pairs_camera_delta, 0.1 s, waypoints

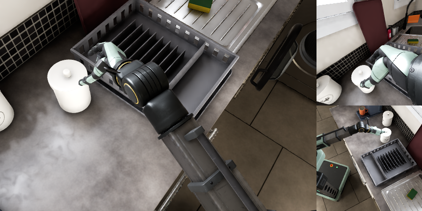R -179 -99 736, -78 22 59, 12 -86 49, 52, tips 15 1 124, 15 93 125, 7 44 74, -10 40 66. Camera 1754, 9 -48 -87

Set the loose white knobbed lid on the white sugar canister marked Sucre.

done
